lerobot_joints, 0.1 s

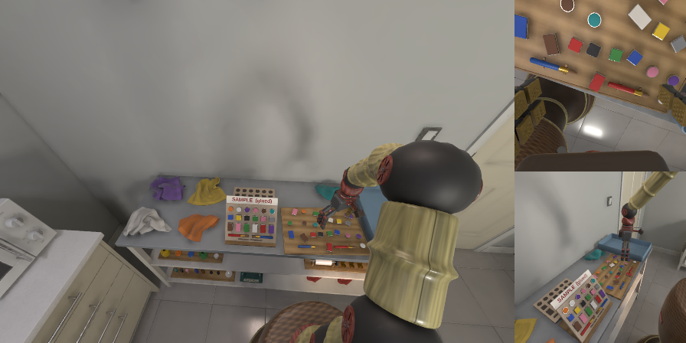R joints 33 3 37 98 0 41 -41, 444 -272 981, -1 0 -100, 13 -99 0, 132. Torso joints 246. Base. Camera 56 170 1743, 70 -16 -69, -22 -98 0
{"j1.pos": 33.4, "j2.pos": 3.1, "j3.pos": 37.5, "j4.pos": 98.2, "j5.pos": 0.1, "j6.pos": 41.4, "j7.pos": -41.0, "grip.pos": 100, "t1.pos": 246.5, "forward.pos": 0.0, "left.pos": 0.0, "turn_left.pos": 0.0}

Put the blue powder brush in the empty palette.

{"j1.pos": 31.3, "j2.pos": 2.2, "j3.pos": 39.6, "j4.pos": 100.7, "j5.pos": 0.3, "j6.pos": 37.3, "j7.pos": -56.6, "grip.pos": 70, "t1.pos": 246.5, "forward.pos": 0.0, "left.pos": 0.0, "turn_left.pos": 0.0}
